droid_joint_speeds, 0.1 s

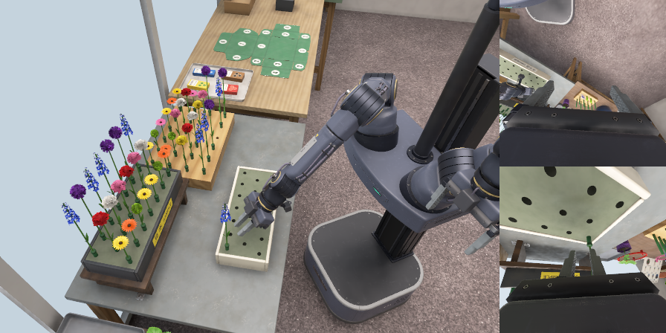R joints -45 78 -40 81 -24 4 60, 649 2 877, 65 -2 -76, 3 100 0, 26. L joints -26 -22 -25 100 -29 89 -1, 300 371 1234, 19 0 -98, 0 100 0, 110. Torso joints 576. Base. Camera 865 609 1914, -25 -61 -75, -93 37 1

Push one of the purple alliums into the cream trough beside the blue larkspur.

[0.20, -0.36, -0.06, 0.51, -0.09, -0.21, -0.21, 0.77, 0.00, 0.00, 0.00, 0.00, 0.00, 0.00, 0.00, 0.00, 0.000, 0.000, 0.000, 0.00]
